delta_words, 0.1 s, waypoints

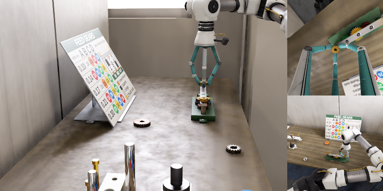R 229 351 1363, 0 100 0, -94 0 -33, 23, tips 0 -17 199, 17 10 199, -16 9 198. Base. Camera 1324, 0 28 96, 100 1 0

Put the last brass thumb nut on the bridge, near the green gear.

R down 3 cw 1 close 14t500509497i487494496m513493496 B500501500
